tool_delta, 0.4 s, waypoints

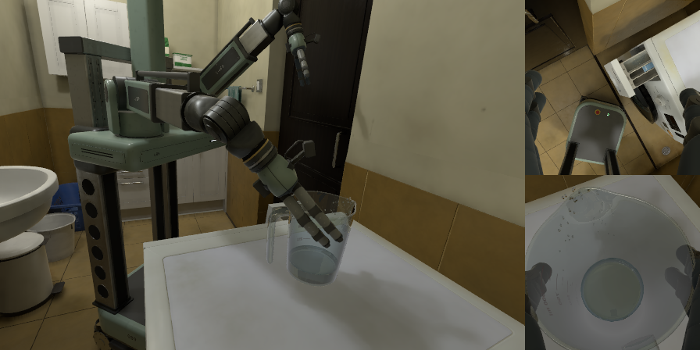R 120 211 435, 72 69 0, 2 -2 -100, 116, tips 0 -69 146, 12 68 148, -12 59 148. L 151 -73 989, 33 93 -15, -13 -12 -98, 126, tips 0 75 145, 12 -74 147, -12 -74 147. Camera 350, 2 29 96, 100 -7 0

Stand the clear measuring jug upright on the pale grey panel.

R483526517500502500485t500516504i500490503m500474501 L500500500
